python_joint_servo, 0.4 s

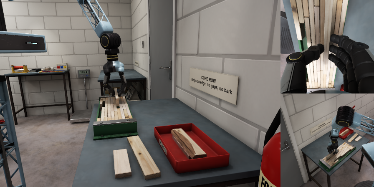R joints -80 58 -40 119 -99 -33 134, 444 415 116, 3 6 -100, 90 43 6, 10, tips 0 -19 175, 30 14 178, 0 14 178, -30 14 178. Torso joints 708. Camera 855 -523 336, -27 94 -22, 96 27 -3
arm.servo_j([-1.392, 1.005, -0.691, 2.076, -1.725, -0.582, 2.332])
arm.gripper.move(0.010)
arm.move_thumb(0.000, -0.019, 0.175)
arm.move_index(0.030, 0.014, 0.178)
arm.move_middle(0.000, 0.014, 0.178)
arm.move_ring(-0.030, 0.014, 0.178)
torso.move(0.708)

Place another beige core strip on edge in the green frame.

arm.servo_j([-1.385, 1.023, -0.698, 2.050, -1.766, -0.613, 2.372])
arm.gripper.move(0.000)
arm.move_thumb(0.000, -0.007, 0.170)
arm.move_index(0.030, 0.007, 0.175)
arm.move_middle(0.000, 0.006, 0.175)
arm.move_ring(-0.030, 0.006, 0.175)
